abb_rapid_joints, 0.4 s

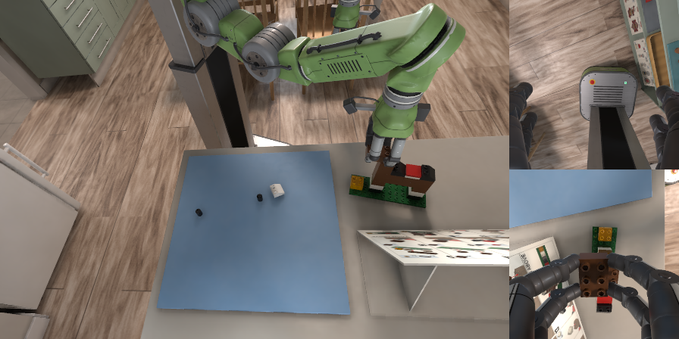R joints 15 15 49 54 104 165 -13, 559 -329 1061, -1 -1 -100, -21 98 -1, 25, tips 18 -21 146, 18 20 146, -18 20 146, -18 -21 146. L joints -15 -47 81 76 125 141 -129, 370 118 987, 0 0 -100, 0 -100 0, 126, tips 18 74 147, 18 -74 147, -18 -74 147, -18 74 147. Torso joints 819. Base. Camera 526 -744 1565, -33 46 -83, 90 42 -13
T_ROB_R: MoveAbsJ [15.1,14.7,49.2,54.3,104.1,165.1,-13.0], vmax, fine, tool0;
T_ROB_R: g_MoveTo 24.6;
T_ROB_R: Set_thumb [18.4,-20.6,145.8];
T_ROB_R: Set_index [18.4,20.0,146.0];
T_ROB_R: Set_middle [-18.4,19.8,145.7];
T_ROB_R: Set_ring [-18.4,-20.9,145.7];
T_ROB_L: MoveAbsJ [-15.4,-47.4,80.9,76.1,125.1,141.2,-129.4], vmax, fine, tool0;
T_ROB_L: g_MoveTo 126.1;
T_ROB_L: Set_thumb [18.4,74.0,146.6];
T_ROB_L: Set_index [18.4,-74.1,146.5];
T_ROB_L: Set_middle [-18.4,-74.1,146.5];
T_ROB_L: Set_ring [-18.4,74.1,146.5];
Set_torso [819.2];
Set_base [0.0,0.0,0.0];

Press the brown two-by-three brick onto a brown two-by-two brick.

T_ROB_R: MoveAbsJ [11.5,19.5,38.8,59.7,106.4,163.2,-3.6], vmax, fine, tool0;
T_ROB_R: g_MoveTo 9.6;
T_ROB_R: Set_thumb [18.4,9.4,130.4];
T_ROB_R: Set_index [18.4,-22.9,120.1];
T_ROB_R: Set_middle [-18.4,-22.1,119.9];
T_ROB_R: Set_ring [-18.4,21.2,121.3];
T_ROB_L: MoveAbsJ [-15.4,-47.5,80.9,76.2,125.1,141.2,-129.4], vmax, fine, tool0;
Set_base [-0.1,0.0,0.0];
